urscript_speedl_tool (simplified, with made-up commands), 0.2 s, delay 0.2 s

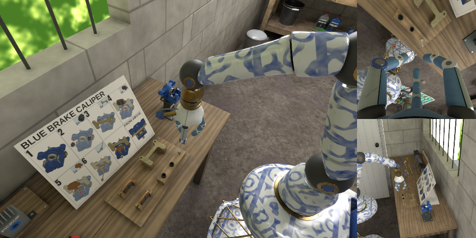R 59 576 426, 1 100 0, 30 -1 95, 36, tips 0 -29 147, 21 12 147, -22 13 147. Base. Camera 786, 4 76 65, 100 -5 0

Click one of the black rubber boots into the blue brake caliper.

speedl(in_tool([0.021, -0.088, 0.181, 0.01, 0.00, 1.21]), a=5)
rq_move(235)
set_thumb([0.000, -0.006, 0.006])
set_index([0.032, 0.018, 0.020])
set_middle([-0.036, 0.022, 0.020])
set_base([0.000, 0.000, 0.00])
